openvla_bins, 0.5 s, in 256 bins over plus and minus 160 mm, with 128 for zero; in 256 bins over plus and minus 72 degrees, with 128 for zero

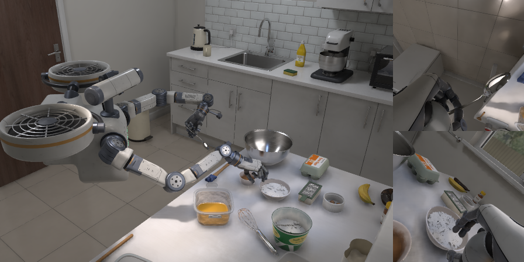R 278 219 1574, 33 85 41, 94 -27 -19, 30, tips 15 24 124, 23 70 125, 6 69 126, -10 40 66, -21 39 60. L -12 23 1754, -9 61 -78, 64 -56 -52, 0, tips 18 -38 106, 19 -50 108, 7 -45 63, -11 -44 56, -22 -42 51. Camera 975, 1 -90 -44

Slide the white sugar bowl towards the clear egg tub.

130 133 131 128 128 128 76 128 130 128 128 126 128 128 126 128 128 128 128 128 128 128 128 128 128 128 128 128 0 128 128 128 128 128 128 128 128 128 128 128 128 128 128 128
